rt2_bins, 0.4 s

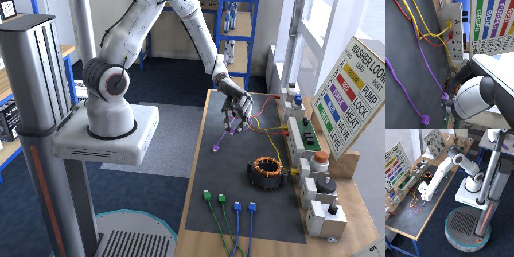R 480 166 922, -13 -76 -64, 98 -21 4, 3, tips 21 49 176, 22 83 178, 9 63 90, -14 60 80, -31 60 72. Base. Camera 434 -894 1555, -9 85 -52, 99 12 3

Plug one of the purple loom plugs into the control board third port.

0 141 132 147 129 128 186 255 128 128 128 128 128 128 128 129 128 127 129 127 128 128 128 128 128 128
